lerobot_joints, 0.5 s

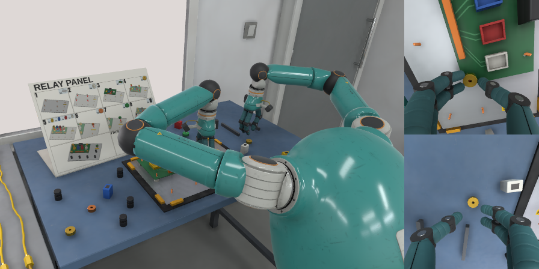R joints 119 66 -73 103 102 -93 -36, 512 -156 63, 1 0 -100, -18 98 0, 30, tips 0 -24 146, 12 23 147, -12 23 147. L joints 109 61 -58 115 98 -101 -116, 449 120 50, 0 0 -100, 96 -28 0, 21, tips 0 19 145, 12 -19 146, -12 -19 146. Torso joints 357. Base. Camera -304 712 623, 70 -54 -46, -58 -81 8
{"right_j1.pos": 119.3, "right_j2.pos": 66.1, "right_j3.pos": -73.0, "right_j4.pos": 103.0, "right_j5.pos": 101.5, "right_j6.pos": -93.4, "right_j7.pos": -35.9, "right_grip.pos": 24, "right_thumb_x.pos": 0.0, "right_thumb_y.pos": -24.3, "right_thumb_z.pos": 145.8, "right_index_x.pos": 11.5, "right_index_y.pos": 23.0, "right_index_z.pos": 146.9, "right_middle_x.pos": -11.5, "right_middle_y.pos": 22.5, "right_middle_z.pos": 146.7, "left_j1.pos": 108.8, "left_j2.pos": 61.0, "left_j3.pos": -58.5, "left_j4.pos": 115.5, "left_j5.pos": 97.8, "left_j6.pos": -100.5, "left_j7.pos": -116.4, "left_grip.pos": 17, "left_thumb_x.pos": 0.0, "left_thumb_y.pos": 19.3, "left_thumb_z.pos": 144.8, "left_index_x.pos": 11.5, "left_index_y.pos": -19.4, "left_index_z.pos": 145.6, "left_middle_x.pos": -11.5, "left_middle_y.pos": -18.9, "left_middle_z.pos": 146.0, "t1.pos": 356.7, "forward.pos": 0.0, "left.pos": 0.0, "turn_left.pos": 0.0}

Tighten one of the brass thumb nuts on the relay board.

{"right_j1.pos": 119.7, "right_j2.pos": 66.2, "right_j3.pos": -72.8, "right_j4.pos": 103.0, "right_j5.pos": 101.8, "right_j6.pos": -93.8, "right_j7.pos": -35.8, "right_grip.pos": 24, "right_thumb_x.pos": 0.0, "right_thumb_y.pos": -24.6, "right_thumb_z.pos": 145.5, "right_index_x.pos": 11.5, "right_index_y.pos": 22.9, "right_index_z.pos": 147.0, "right_middle_x.pos": -11.5, "right_middle_y.pos": 22.8, "right_middle_z.pos": 146.8, "left_j1.pos": 112.0, "left_j2.pos": 62.5, "left_j3.pos": -61.7, "left_j4.pos": 115.8, "left_j5.pos": 99.6, "left_j6.pos": -98.6, "left_j7.pos": -53.5, "left_grip.pos": 19, "left_thumb_x.pos": 0.0, "left_thumb_y.pos": 21.5, "left_thumb_z.pos": 144.8, "left_index_x.pos": 11.5, "left_index_y.pos": -19.3, "left_index_z.pos": 146.6, "left_middle_x.pos": -11.5, "left_middle_y.pos": -19.8, "left_middle_z.pos": 146.0, "t1.pos": 353.8, "forward.pos": 0.0, "left.pos": -0.1, "turn_left.pos": 0.0}
